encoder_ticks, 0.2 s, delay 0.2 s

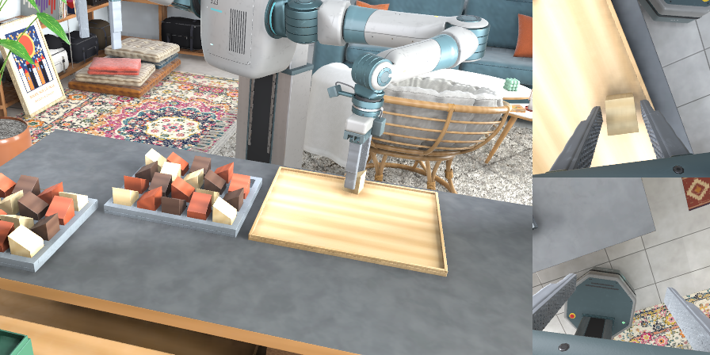R joints 108 29 -81 108 -69 101 -97, 514 -93 257, 0 0 -100, 0 -100 0, 128. L joints 79 108 -85 125 89 -83 -60, 306 591 39, 0 0 -100, -98 -21 0, 56. Torso joints 621. Base. Camera 1329 1114 620, -70 -54 -47, -64 77 7
3271,2374,1130,3282,1258,3202,947,128,2944,3272,1082,3466,3066,1099,1360,56,621,0,0,2048

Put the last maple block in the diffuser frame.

3271,2373,1130,3282,1258,3202,947,128,2946,3272,1089,3466,3071,1091,1360,27,621,0,0,2048
